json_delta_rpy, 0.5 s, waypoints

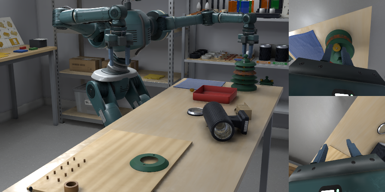R 443 -418 1005, 0 0 -100, 32 95 0, 60. L 514 468 934, 0 -1 -100, 99 -11 0, 30. Base. Camera 1707 -1483 1311, -70 67 -27, 69 72 -1

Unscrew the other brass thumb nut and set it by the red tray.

{"right": {"position": {"x": 0.0, "y": 0.0, "z": -0.1}}, "left": {"position": {"x": 0.1, "y": -0.2, "z": -3.2}, "rotation": {"roll": 0.9, "pitch": -0.2, "yaw": -67.0}}, "base": {"forward": 0.1, "left": 0.0, "turn_left": 0.0}}
